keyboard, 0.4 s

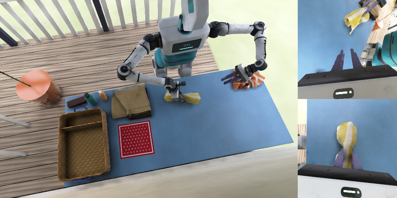R 231 1203 494, 49 87 -4, -8 0 -100, 23. L 554 1154 607, -65 75 -6, -66 -53 52, 27. Base. Camera 1296, -3 93 37, 100 3 0

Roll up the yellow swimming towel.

R> a19 r10 s34 e9 x4 L> d23 r11 w4 k8 e12 l6
